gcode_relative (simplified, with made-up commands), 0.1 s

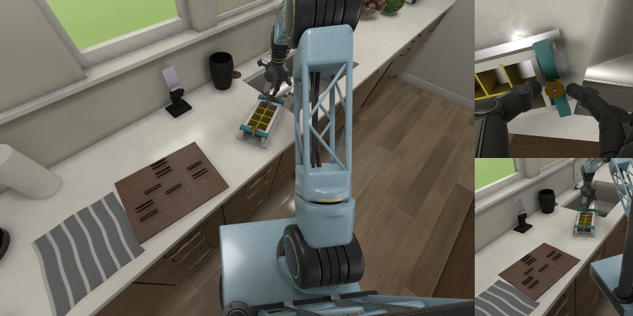R 820 -70 1017, 1 0 -100, 68 -74 0, 34, tips 0 -29 176, 30 123 158, 0 28 178, -30 124 158. Camera 10 196 1675, 55 -6 -83, -11 -99 0

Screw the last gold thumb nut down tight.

G91 G1 X0.1 Y-0.3 Z0.9 A0.0 B-0.2 C10.4 S33.9
